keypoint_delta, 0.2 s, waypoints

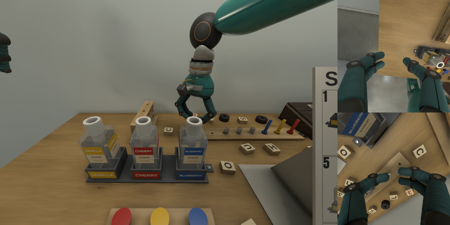R 80 205 311, -2 100 0, -75 -1 66, 17, tips 0 -18 130, 12 16 130, -12 16 131. L -367 28 242, 0 100 0, 100 0 8, 40, tips 0 29 145, 12 -28 147, -12 -28 146. Base. Head 0 30. Camera 287, 0 50 87, 100 0 0

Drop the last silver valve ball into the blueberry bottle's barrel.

R531526515494500500506500500t500500500i500500500m500500500 L500500500504500500495500500t500500500i500500500m500499500 E499500
